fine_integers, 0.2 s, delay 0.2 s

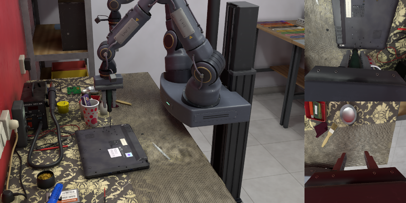R 341 -379 233, 0 0 -100, 0 -100 0, 50. L 440 104 133, 0 0 -100, 100 1 0, 26. Base. Camera 588 1452 747, -22 -89 -41, -97 23 1
34053,-37915,23252,-31372,-58,12,5050,44005,10420,13346,-22107,-22303,7,2624,0,0,0

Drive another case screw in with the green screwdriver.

34061,-37912,23257,-31374,-59,11,5050,39897,9302,14823,-22115,-22311,-6,0,-9,0,0
